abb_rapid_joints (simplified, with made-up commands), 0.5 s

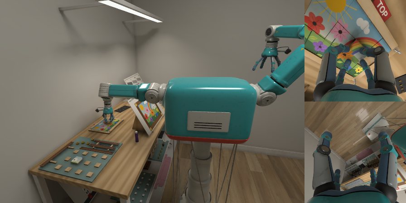R joints 17 146 1 106 -31 93 105, 280 -396 465, 0 0 -100, 0 100 0, 126, tips 0 -73 123, 72 0 123, 0 72 123, -72 0 123. L joints 13 92 -41 70 -84 61 64, 308 735 37, 2 11 -99, 14 98 11, 32, tips 0 22 121, 26 0 123, 0 -23 122, -27 0 122. Torso joints 517. Base. Camera -842 130 654, 92 17 -35, 17 -98 -4
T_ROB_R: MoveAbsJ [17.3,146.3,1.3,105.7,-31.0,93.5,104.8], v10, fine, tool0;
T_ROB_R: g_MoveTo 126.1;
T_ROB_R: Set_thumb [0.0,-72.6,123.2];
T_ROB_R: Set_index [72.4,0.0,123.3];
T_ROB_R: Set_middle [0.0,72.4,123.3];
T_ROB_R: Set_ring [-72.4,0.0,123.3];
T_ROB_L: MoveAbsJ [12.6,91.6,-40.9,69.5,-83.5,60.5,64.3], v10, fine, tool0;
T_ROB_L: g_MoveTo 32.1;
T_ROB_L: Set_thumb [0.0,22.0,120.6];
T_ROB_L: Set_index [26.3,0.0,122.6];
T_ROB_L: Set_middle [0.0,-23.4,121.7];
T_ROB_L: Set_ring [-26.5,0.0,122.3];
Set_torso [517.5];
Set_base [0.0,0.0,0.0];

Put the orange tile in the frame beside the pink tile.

T_ROB_R: Set_index [72.3,0.0,123.3];
T_ROB_R: Set_ring [-72.3,0.0,123.3];
T_ROB_L: MoveAbsJ [12.1,90.6,-41.3,69.7,-84.5,59.1,65.3], v30, fine, tool0;
T_ROB_L: g_MoveTo 17.2;
T_ROB_L: Set_thumb [0.0,21.8,120.6];
T_ROB_L: Set_index [18.5,0.0,120.1];
T_ROB_L: Set_middle [0.0,-18.4,119.9];
T_ROB_L: Set_ring [-18.6,0.0,119.8];
